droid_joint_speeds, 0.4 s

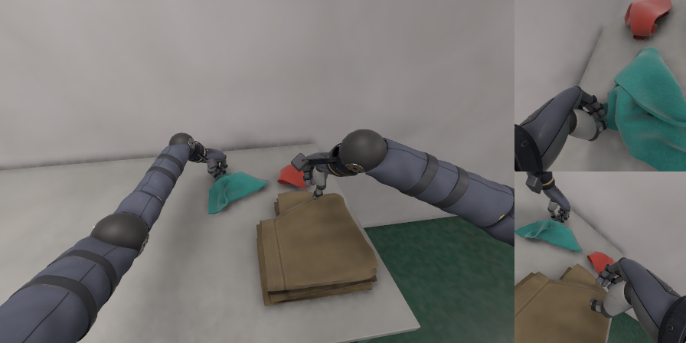R joints 70 46 -67 117 50 -82 56, 538 -146 968, 0 0 -100, 99 17 0, 32, tips 15 23 124, 21 70 126, 4 71 125, -12 70 122, -27 72 109. L joints 59 7 -24 36 43 -58 -36, 752 147 818, 5 3 -100, -78 62 -2, 2, tips 16 -40 122, 21 -58 124, 4 -58 124, -12 -56 122, -28 -58 109. Torso joints 670. Base. Head 0 42. Camera 133 -1 1389, 74 0 -67, 0 -100 0

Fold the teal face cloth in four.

[0.00, -0.33, -0.07, -0.07, -0.20, -0.20, 0.29, 0.66, 0.000, 0.000, 0.000, 0.000, 0.000, 0.000, 0.000, 0.000, 0.000, 0.000, 0.000, 0.000, 0.000, 0.000, 0.000, -0.12, 0.19, 0.05, 0.37, -0.07, -0.17, 0.30, 1.00, 0.000, -0.002, -0.001, -0.001, 0.003, 0.000, 0.000, 0.000, 0.000, 0.000, 0.002, 0.000, 0.000, 0.002, 0.000, 0.000, 0.000, 0.000, 0.000, 0.00, 0.00]
